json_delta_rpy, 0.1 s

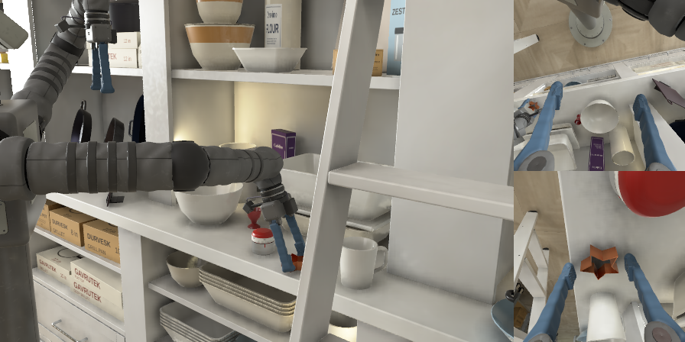R 706 -91 26, 27 -24 -93, 67 74 0, 87. L 259 221 444, 0 0 -100, -20 98 0, 124. Camera 283 -1184 534, 27 93 -23, 96 -28 0

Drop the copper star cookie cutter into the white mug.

{"right": {"rotation": {"roll": 0.1, "pitch": 0.2, "yaw": 0.0}, "grip": 0.38}}
